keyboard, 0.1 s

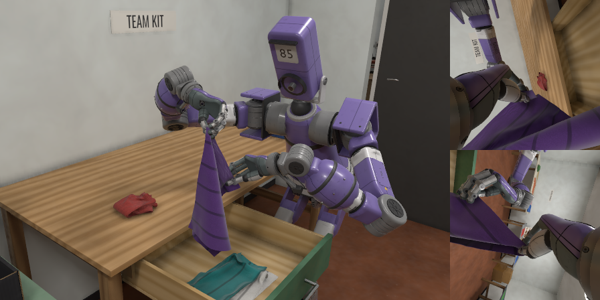R -27 316 973, -2 47 -88, 100 1 -2, 0, tips 18 41 125, 21 50 126, 7 45 124, -12 47 122. L 27 490 1045, -87 47 -17, 20 0 -98, 0, tips 14 -46 125, 22 -54 126, 5 -51 127, -13 -47 122. Base. Camera 1491, 1 35 94, 100 -3 0

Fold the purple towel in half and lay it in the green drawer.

R> a3 f1 s2 i2 e2 L> d1 r2 w2 i1 q2 l2
